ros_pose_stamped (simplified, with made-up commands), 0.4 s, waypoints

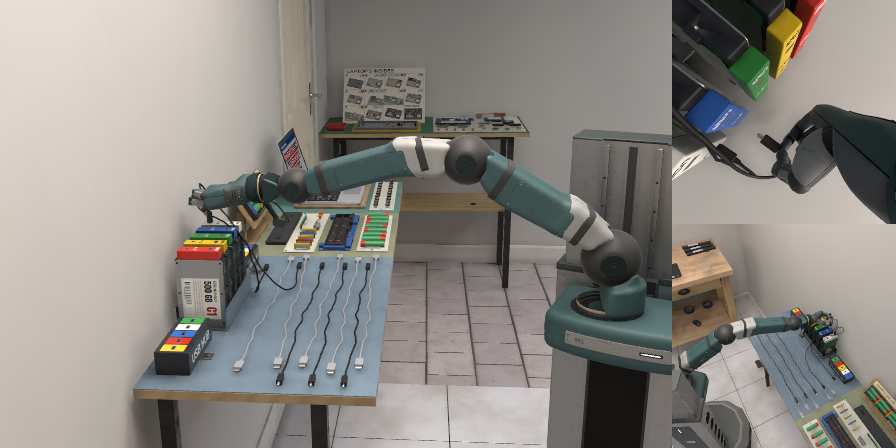R 310 -829 247, -31 -94 -10, 95 -31 0, 0, tips 17 38 107, 19 52 108, 7 46 62. Base. Camera 1588 312 681, -81 -50 -29, -52 85 -2
pose: {position: {x: 0.3103, y: -0.8294, z: 0.2472}, orientation: {x: 0.601, y: 0.436, z: -0.543, w: 0.392}}
gripper: {position: 0.0000}
thumb: {thumb_x: 0.0174, thumb_y: 0.0384, thumb_z: 0.1065}
index: {index_x: 0.0190, index_y: 0.0518, index_z: 0.1082}
middle: {middle_x: 0.0066, middle_y: 0.0456, middle_z: 0.0621}
base: {forward: 0.0000, left: 0.0000, turn_left: 0.000}

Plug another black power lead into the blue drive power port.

pose: {position: {x: 0.3111, y: -0.8285, z: 0.2360}, orientation: {x: 0.596, y: 0.421, z: -0.548, w: 0.409}}
thumb: {thumb_x: 0.0195, thumb_y: 0.0505, thumb_z: 0.0994}
index: {index_x: 0.0222, index_y: 0.0406, index_z: 0.1000}
middle: {middle_x: 0.0066, middle_y: 0.0457, middle_z: 0.0622}
base: {forward: 0.0001, left: 0.0000, turn_left: 0.000}
